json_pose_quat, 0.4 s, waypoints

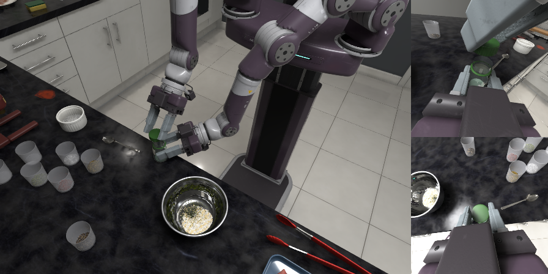R 525 -187 122, 66 1 -75, 2 -100 0, 41. L 518 -187 41, 74 -63 -25, -65 -76 0, 42. Camera 892 207 670, -58 -36 -73, -55 83 3
{"right": {"position": [0.525, -0.187, 0.122], "rotation": [0.002, -0.936, -0.009, -0.353], "gripper": 0.041}, "left": {"position": [0.518, -0.187, 0.041], "rotation": [0.213, 0.743, -0.272, 0.574], "gripper": 0.042}}

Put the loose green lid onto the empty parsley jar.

{"right": {"position": [0.520, -0.185, 0.116], "rotation": [0.002, -0.936, -0.009, -0.351], "gripper": 0.030}, "left": {"position": [0.519, -0.187, 0.041], "rotation": [0.213, 0.743, -0.272, 0.573], "gripper": 0.032}}
